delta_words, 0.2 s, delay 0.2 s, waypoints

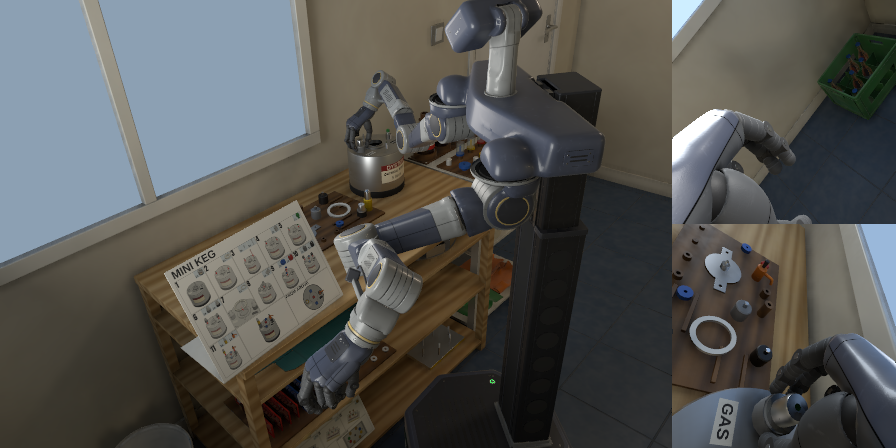R 22 785 1812, 0 100 0, -90 0 -43, 32, tips 15 22 124, 24 69 126, 6 69 126, -10 41 66, -21 39 59. L -66 721 622, 0 100 0, 93 0 37, 45, tips 15 -17 124, 24 -76 126, 7 -77 125, -10 -40 66, -21 -39 60. Base. Camera 979, -4 52 85, 100 8 0

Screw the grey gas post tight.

R down 1 cw 8 close 17t502515497i499492498m500493497r500500497l500501499 L down 1 near 1 tipaway 0 open 1t500499500i500500500r500500499l500500500 B500500501
